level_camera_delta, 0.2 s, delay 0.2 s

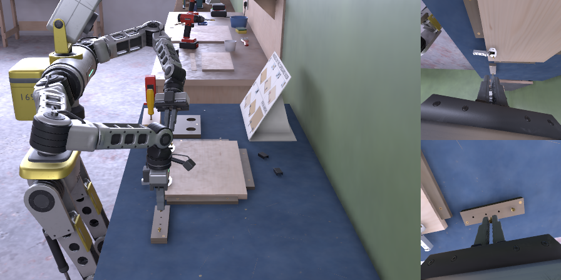R -131 727 1225, 0 100 0, 2 0 -100, 8. L -130 630 1562, -6 66 -75, 98 -12 -18, 8. Base. Camera 1647, 0 40 92, 100 -1 0

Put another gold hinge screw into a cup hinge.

R501498594500500500492 L501477562519528489506 B500500500
